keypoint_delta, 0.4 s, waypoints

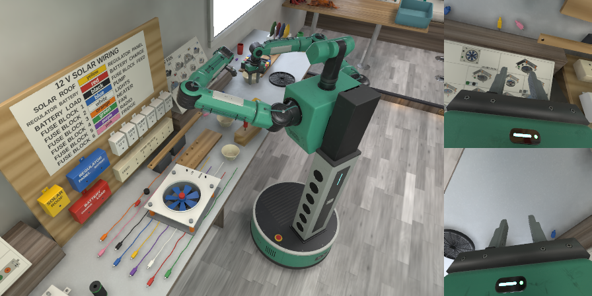R 205 997 1600, 0 100 0, -91 0 -42, 41. L -64 905 1441, -42 89 20, -44 0 -90, 42. Base. Camera 1160, 1 70 71, 100 -1 0

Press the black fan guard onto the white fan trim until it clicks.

R502500500499499500499499500 L502499501500500499500500499 B571423448
